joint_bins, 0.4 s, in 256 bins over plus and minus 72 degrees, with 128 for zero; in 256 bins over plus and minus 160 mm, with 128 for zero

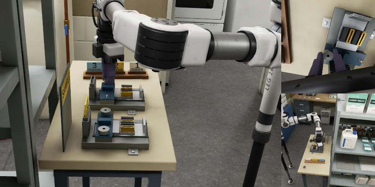R joints -10 97 90 107 83 88 75, 589 -335 55, 0 0 -100, -13 99 0, 25. Torso joints 623. Base. Camera 892 637 511, -35 -83 -44, -93 37 5

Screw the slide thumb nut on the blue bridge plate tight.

128 125 126 128 130 130 217 40 128 128 128 128
